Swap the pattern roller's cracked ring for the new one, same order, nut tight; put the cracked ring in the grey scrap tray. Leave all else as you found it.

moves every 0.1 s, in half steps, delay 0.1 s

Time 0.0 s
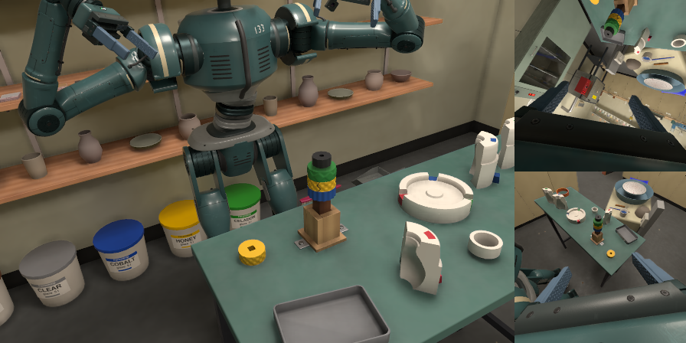C530 R438542454572563470481476405110e366575470 L547534462480549415597524491110e605560534

hold
B504503500
B513509500
B522516500
B524519500
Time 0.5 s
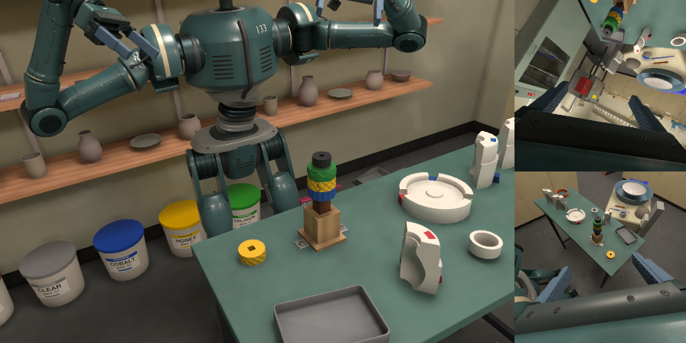C530 R440542453572562469481476405110e368575468 L548533461480549415597524491110e607560533

B518514500
hold
hold
hold
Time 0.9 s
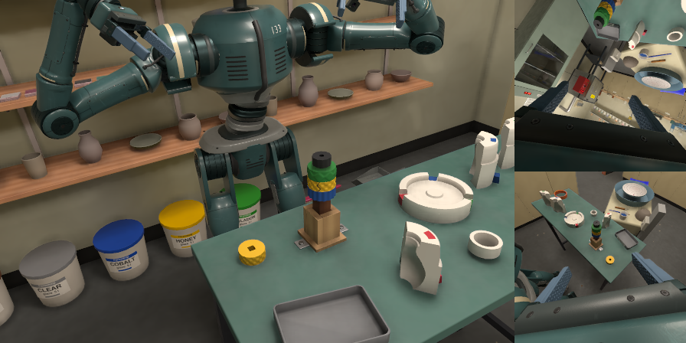C530 R449542448572563470481476405110e377575464 L557534456479549415597524491110e615560528

hold
hold
hold
hold
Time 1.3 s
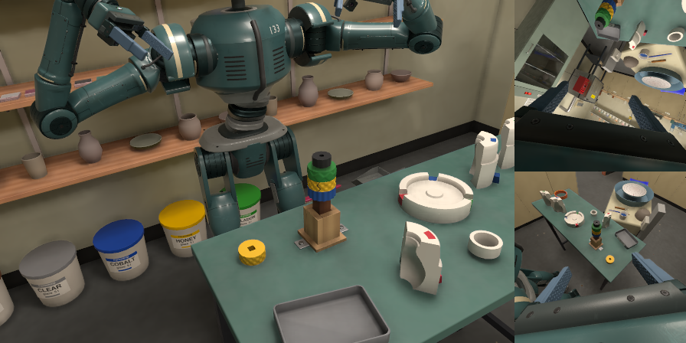C530 R449542448572563470481476405110e376575464 L557534456480549415597524491110e615560529

hold
hold
L494508494504504496460
L486516486510506492460
L479526475518510489460
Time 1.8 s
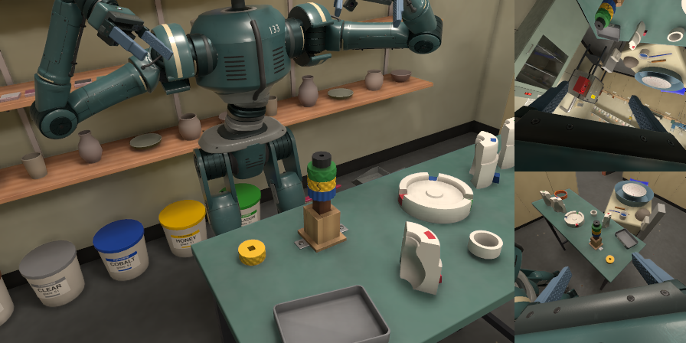C530 R449542448572563470481476405110e376575464 L556534456479550416597523490106e615560528

L473536467524516487460
L469540463527518483467
L469540463527518483500
L467542465529518483500
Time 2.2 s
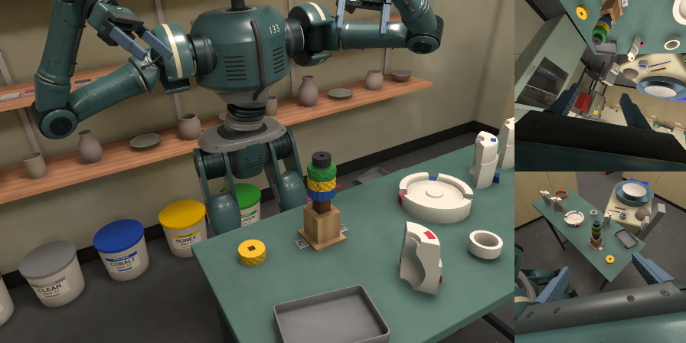C530 R448542448572563470481476405110e376575464 L552540451477562425597517484075e610557518

L469544465529516483500
L471544463527518481500
L471544465527518483500
L471548465527518483500
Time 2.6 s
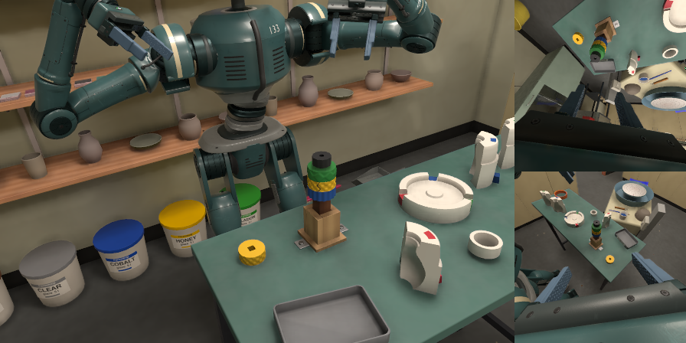C530 R448542448572563470481476405110e376575464 L544550442478581445596508473055e602554507

L469550465527518483500e455478457
L471550465527516483500e457472463
L473552465527516483500e453468463
L473554465527518483500e447470462
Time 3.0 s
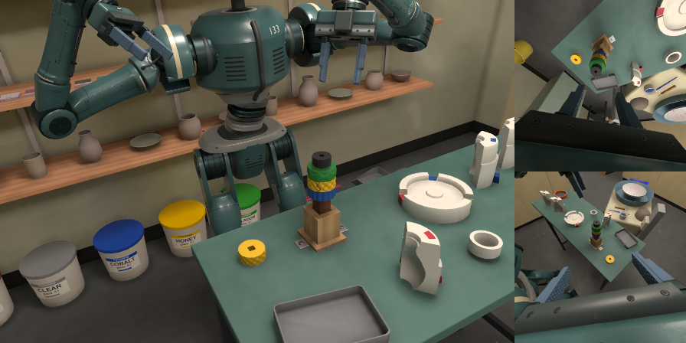C530 R448542448572563470481476405110e376575464 L538561435483592466592503461055e593550498

L473558465527518483500
L473556465527518483500
L473556467527516483500e425486460
L479560471522514485500e435490470
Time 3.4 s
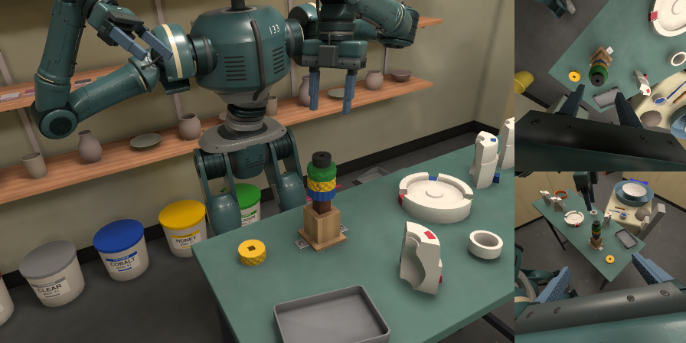C530 R448542448572563470481476405110e376575464 L533571428491598484587500451055e580546489

L485558478514510488500
L492548488508506494500
L496532496502510498500
L500516498500546500500
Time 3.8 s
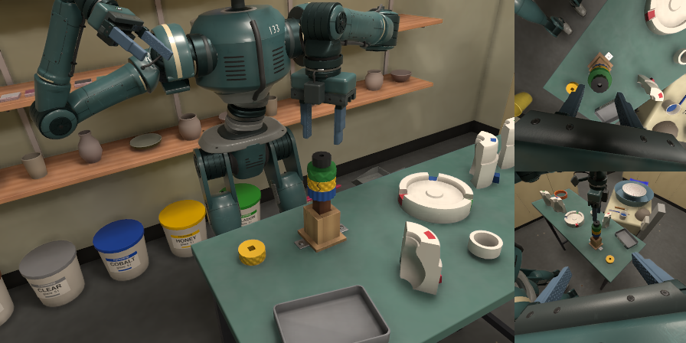C530 R448542448572563470481476405110e376575464 L529584423500600500582500443055e569546483

L500504500498586500500
L500500500498608500500
L500500500500612500500
L500500500500614500500
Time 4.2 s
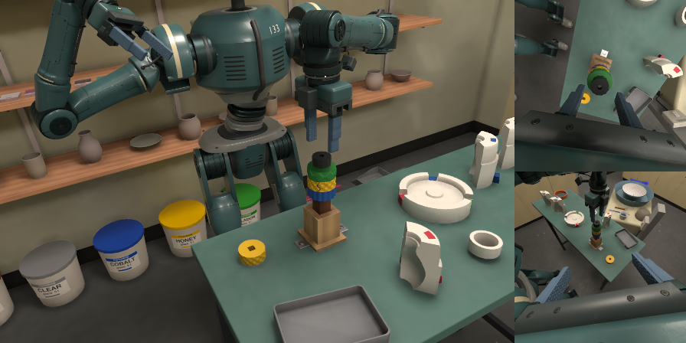C530 R448542448572563470481476405110e376575464 L529586423500600500552500415055e570547483

L500498500500612500500
L500498500500614500500
L500500500500612500500
L500500500500612500500
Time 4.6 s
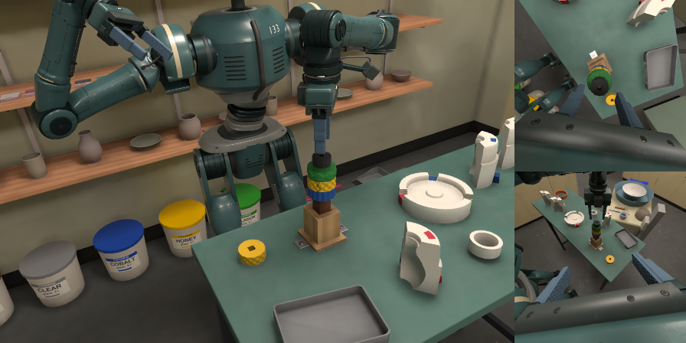C530 R448542448572563470481476405110e376575464 L529586422500600500463500407055e569548483

L500500500500614500500
L500500500500614500500
L500500500498614500500
L500500500498612500500
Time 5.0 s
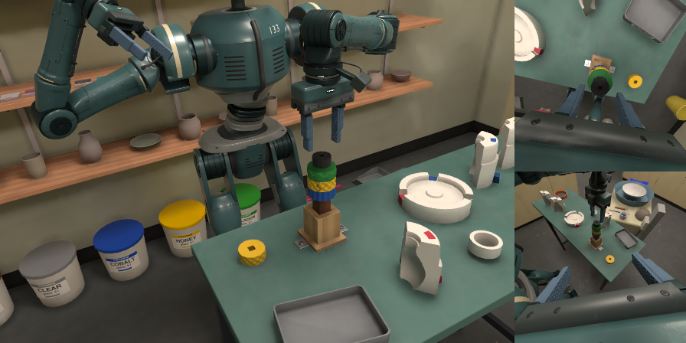C530 R448542448572563470481476405110e376575464 L529586422500600500407500464055e569548483

L500500500500606500500
L500500500500566498500
L500500500500526500500
L500500500500504500500
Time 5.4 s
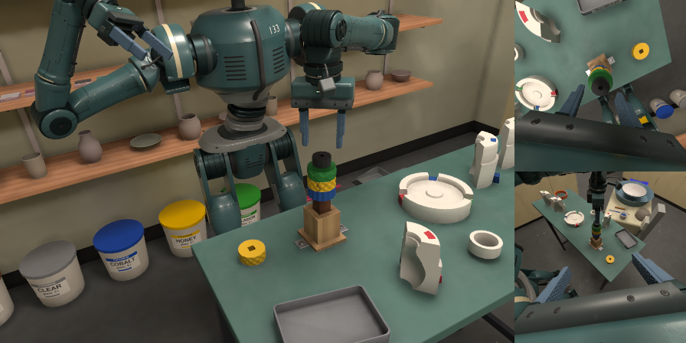C530 R448542448572563470481476405110e376575464 L529586422500600500405500532055e569548483

hold
L500502500
L500508500
L500516502
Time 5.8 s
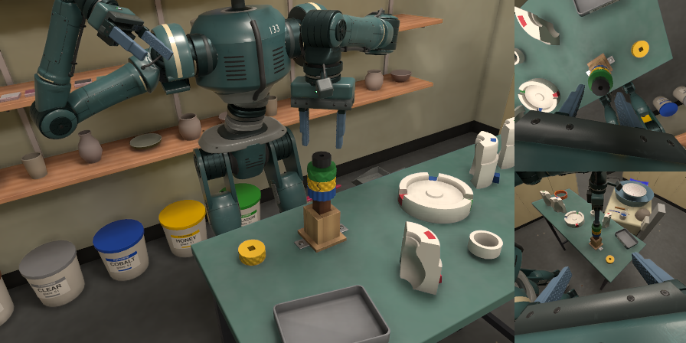C530 R448542448572563470481476405110e376575464 L529586422500600500406500534055e569548483

L502524502
L502532500
L500534500
L500530502
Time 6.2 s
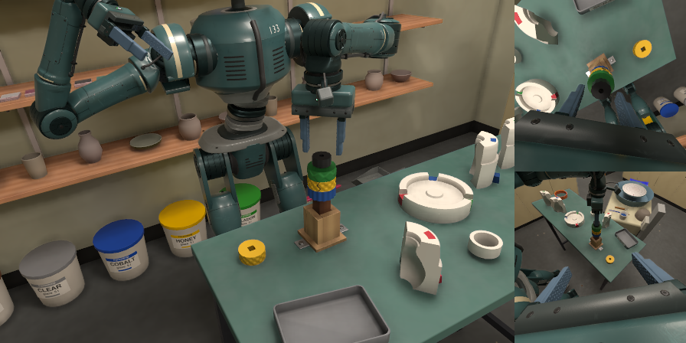C530 R448542448572563470481476405110e376575464 L529591423500600500406500534055e571550483

L500524500
L500518500
L500510500
hold
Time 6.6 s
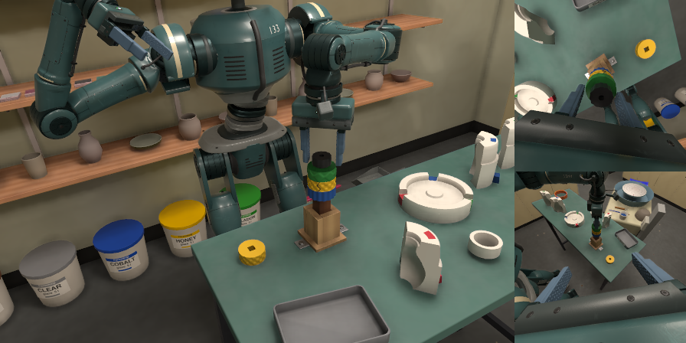C530 R448542448572563470481476405110e376575464 L529596423500600500406500534055e571553483

L500500500
L500500500500500500475
hold
hold
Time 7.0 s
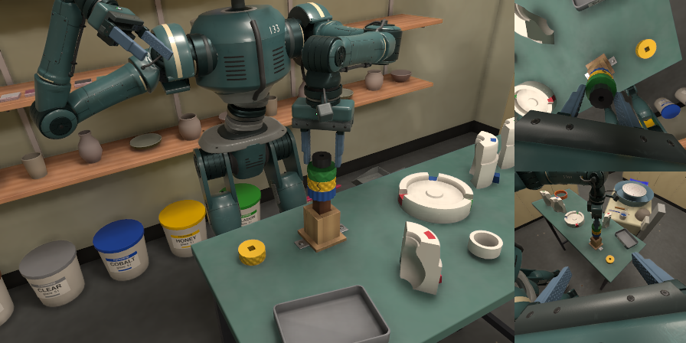C530 R448542448572563470481476405110e376575464 L529597423500600500406500534048e571553484

hold
hold
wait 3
L500500500500488500500
L500500500500474500500
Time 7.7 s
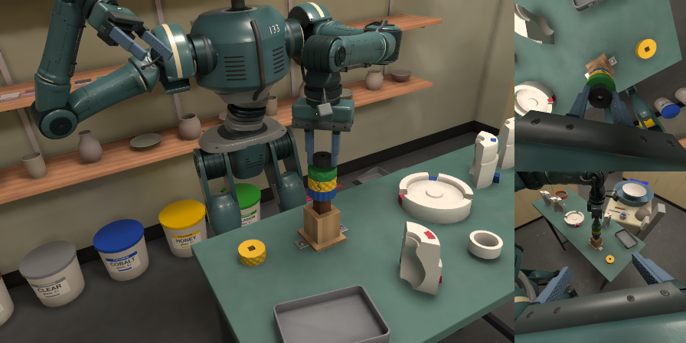C530 R448542448572563470481476405110e376575464 L529597423500600500406500534037e571553484

L500500500500456500500
L500500500500438500500
L500500500500416500500
L500500500500398500500
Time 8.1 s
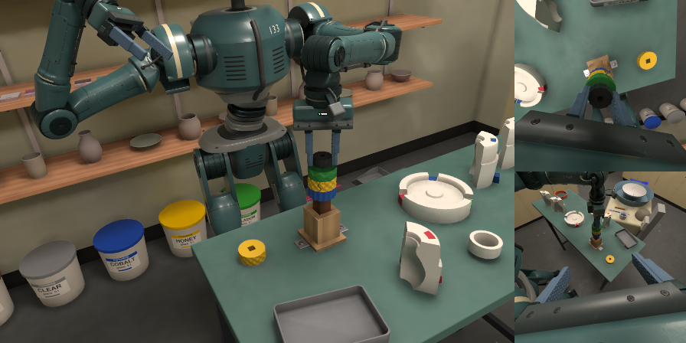C530 R448542448572563470481476405110e376575464 L529597423500600500400500504037e571553484

L500500500500390500500
L502500500500386500500
L502500500500388500500
L502500500500386500500
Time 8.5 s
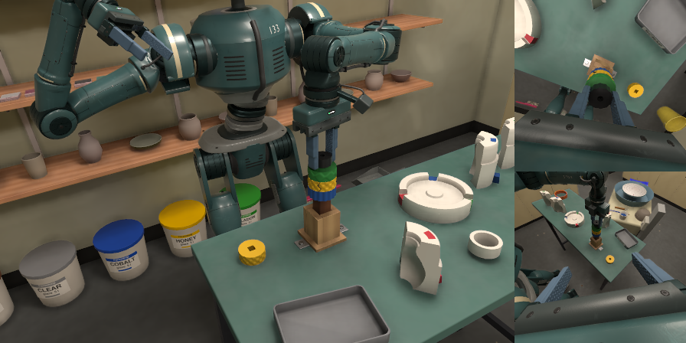C530 R448542448572563470481476405110e376575464 L529597423500600500425500434037e571553483

L502500498500386500500
L502500498500388500500e500508500
L502500500500386500500
L502500500500388500500
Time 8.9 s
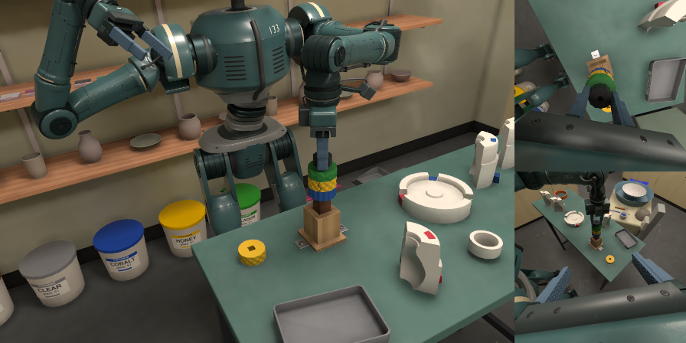C530 R448542448572563470481476405110e376575464 L529597423500600501498501400037e571554483

L500500500500388500500
L500500500500386500500
L500500500500386498500
L500500500500388498500
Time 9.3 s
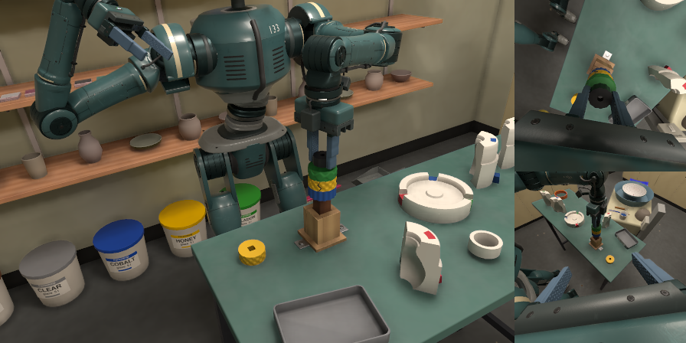C530 R448542448572563470481476405110e376575464 L529597423499600500571501430037e571554483

L500500500500386500500
L502500500500386500500
L502500500500386500500
L500500500500388500500
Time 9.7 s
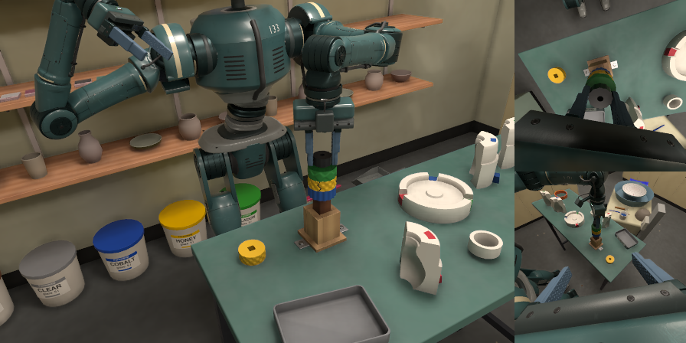C530 R448542448572563470481476405110e376575464 L529597423499600500600501504037e572554483

L500500500502388500500
L500500500502388500500
L500500500502386500500
L500500500500388500500
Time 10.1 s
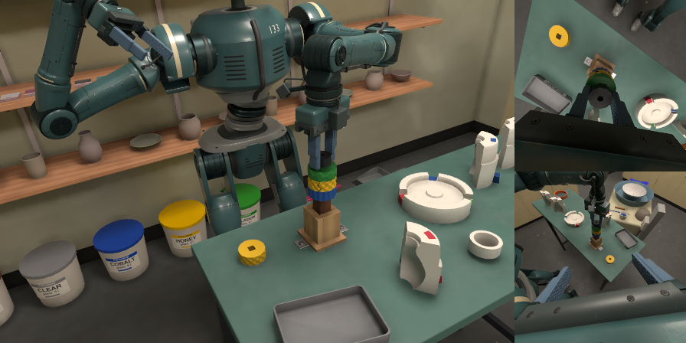C530 R448542448572563470481476405110e376575464 L529597423499600500565500576037e571554483

L500500500500386500500
L500500500502388500500e496508498
L500500500502386500500
L500500500500394500500
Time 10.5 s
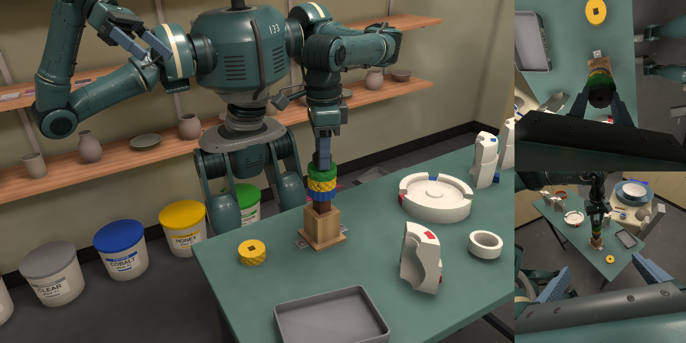C530 R448542448572563470481476405110e376575464 L529597423500600500500500600037e571555483

L500500500500432500500
hold
hold
hold
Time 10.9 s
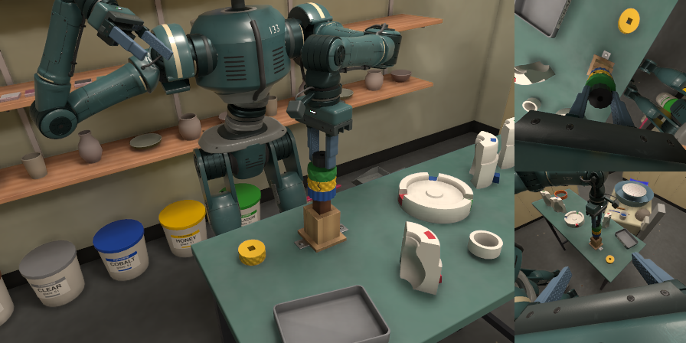C530 R448542448572563470481476405110e376575464 L529597423500600500442500582037e571556483

L500500500500500500510
hold
hold
hold
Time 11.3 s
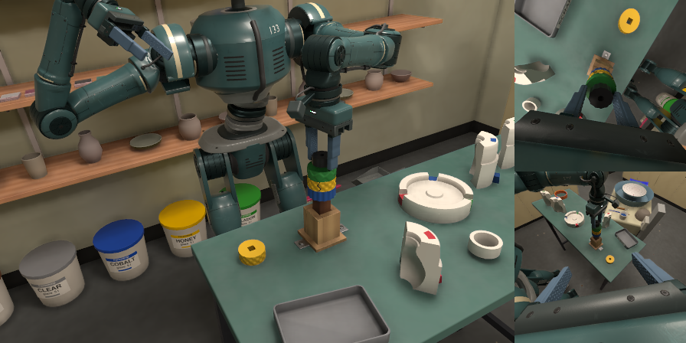C530 R448542448572563470481476405110e376575464 L529597423500600500442500582047e571556483

L500500500500526500500
L500500500500568500500
L500500500500600500500
L500500500500610500500
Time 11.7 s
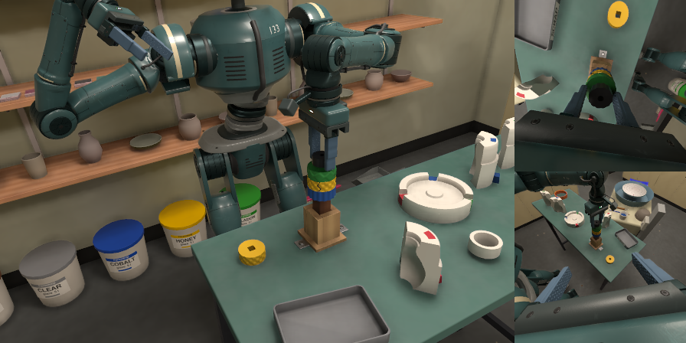C530 R448542448572563470481476405110e376575464 L529597423500600500471500596047e571555483

L500500500498612500500
L500500500498614500500
L502500500500614500500
L500500500500612500500
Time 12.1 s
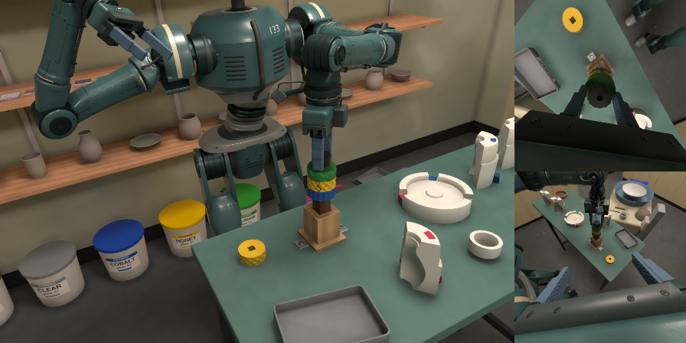C530 R448542448572563470481476405110e376575464 L529597423500600500550500586047e571555483

L500500500498614500500
L500500500498614500500
L500500500500612500500
L500500500500612500500
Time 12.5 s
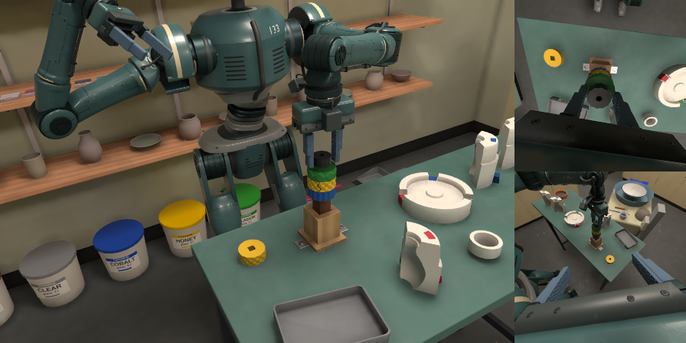C530 R448542448572563470481476405110e376575464 L529597423500600500598500522047e572554484

L500500500498614500500
L500500500498612500500
L500500500498614500500
L500500500500614498500
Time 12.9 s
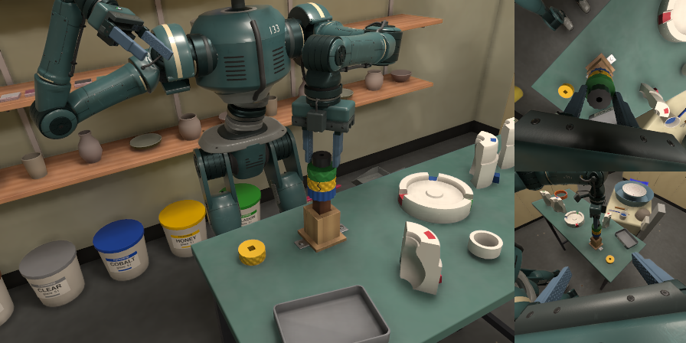C530 R448542448572563470481476405110e376575464 L529597423500600500588500453047e572554484

L500500500500612498500
L500500500500612500500
L500500500500614500500
L500500500500614500500
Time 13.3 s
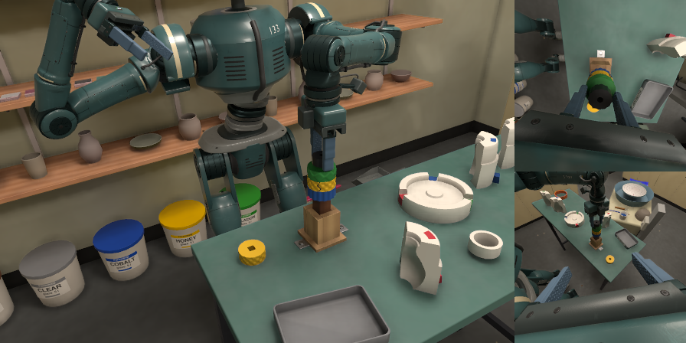C530 R448542448572563470481476405110e376575464 L529597423500600500525500403047e571554483

L500500500500614500500
L500500500498614500500
L500500500498612500500
L500500500500614500500
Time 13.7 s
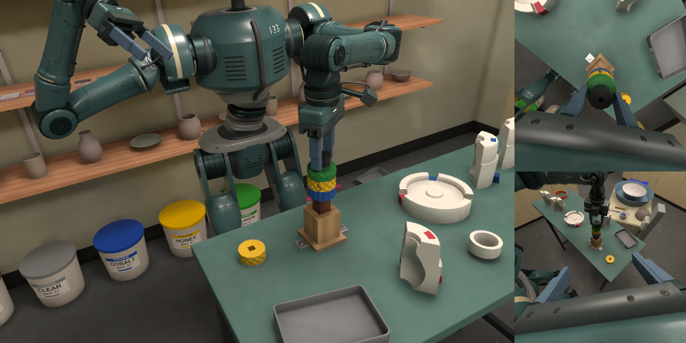C530 R448542448572563470481476405110e376575464 L529597423500600500446500416047e572553484

L500500498500612500500
L500500500500612500500
L500498500500612500500
L500498500500616500500
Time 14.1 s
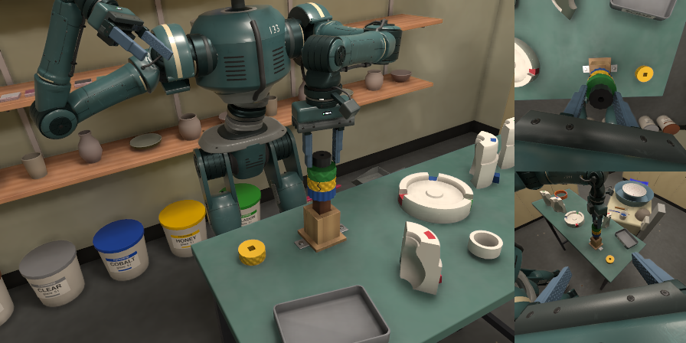C530 R448542448572563470481476405110e376575464 L529597423500600500400500492047e571553484

L500500500500590500500
L500502500500546500500
hold
L500500500
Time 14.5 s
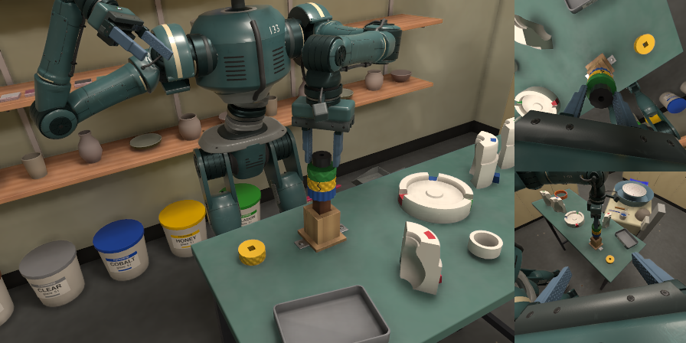C530 R448542448572563470481476405110e376575464 L529597423500600500409500542047e571553483

L500500500500500500484
hold
hold
hold
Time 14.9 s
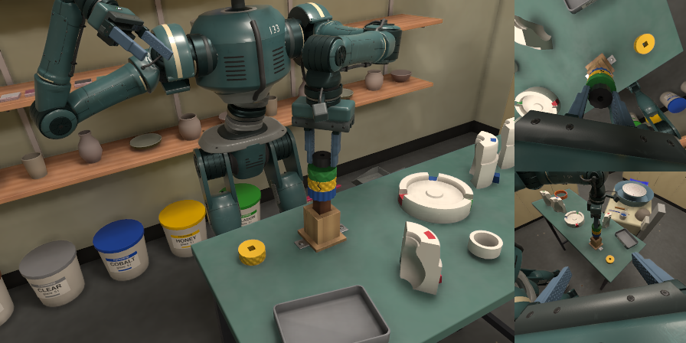C530 R448542448572563470481476405110e376575464 L529597423500600500410499543037e571553483

hold
hold
L500500500500474500500
L500500500500430500500
L500500500500400500500
